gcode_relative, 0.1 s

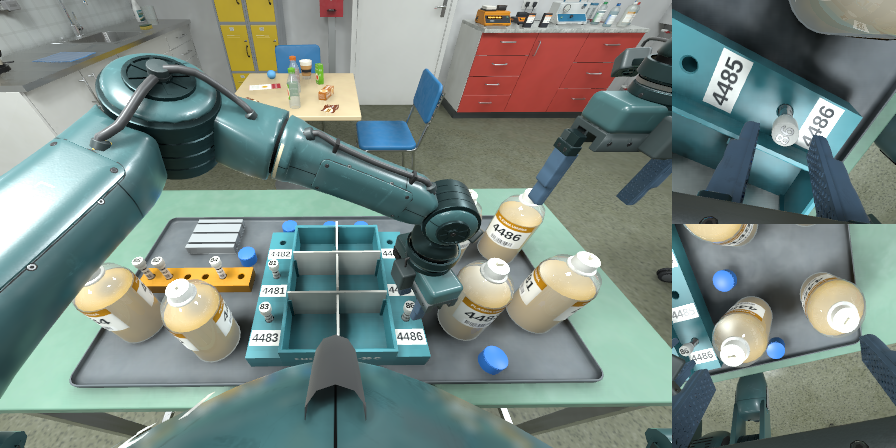R 382 -329 315, 0 0 -100, -1 -100 0, 110. L 338 -131 113, 0 0 -100, -97 -26 0, 37. Base. Head 0 45. Camera 111 0 530, 71 0 -71, 0 -100 0

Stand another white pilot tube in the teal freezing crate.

T2 G91 G1 X3.1 Y15.7 Z10.0 A0.5 B0.2 C0.0 S37.5
